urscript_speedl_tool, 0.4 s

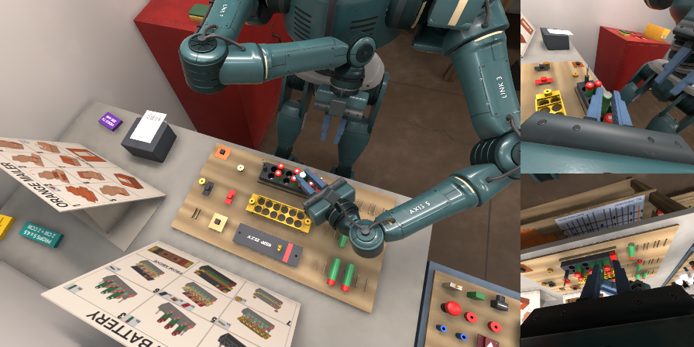R 116 561 367, -17 89 -42, 92 -1 -39, 23. L 43 587 272, -51 29 81, 85 0 53, 17. Base. Camera 701, -10 89 44, 99 11 0

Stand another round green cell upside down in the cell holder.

speedl(in_tool([0.000, 0.000, 0.000, 0.00, 0.00, 0.00]), a=5) # right
rq_move(202) # right
speedl(in_tool([-0.005, 0.001, 0.000, 0.00, 0.00, 0.00]), a=5) # left
rq_move(255) # left
set_base([0.000, 0.000, 0.000])
